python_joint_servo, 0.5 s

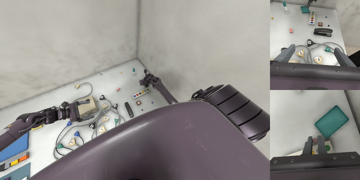R joints 0 17 3 80 -19 -55 -147, 523 -352 87, 40 -10 -91, -24 -97 0, 13. L joints 62 61 -99 91 -29 34 -146, 442 151 222, 0 -82 -58, -100 -1 2, 110. Torso joints 944. Base. Camera 115 -31 839, 44 -24 -86, -47 -88 0
right.servo_j([-0.003, 0.301, 0.047, 1.400, -0.338, -0.957, -2.557])
right.gripper.move(0.013)
left.servo_j([1.087, 1.060, -1.728, 1.594, -0.515, 0.601, -2.549])
left.gripper.move(0.110)
torso.move(0.944)
base.move(0.000, 0.000, 0.000)

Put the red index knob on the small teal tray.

right.servo_j([0.204, 0.344, 0.066, 1.014, -0.270, -0.790, -2.583])
right.gripper.move(0.000)
left.servo_j([1.086, 1.062, -1.728, 1.596, -0.514, 0.600, -2.550])
